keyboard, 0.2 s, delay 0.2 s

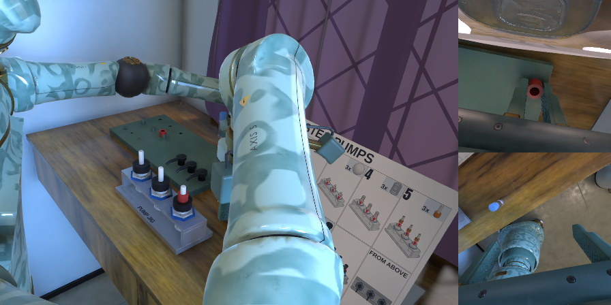R 46 331 359, 0 100 0, 39 0 -92, 110. L 65 580 949, 0 100 0, 65 0 -76, 21. Base. Camera 614, 4 50 87, 100 -8 0

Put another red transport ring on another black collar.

L> r30 x21
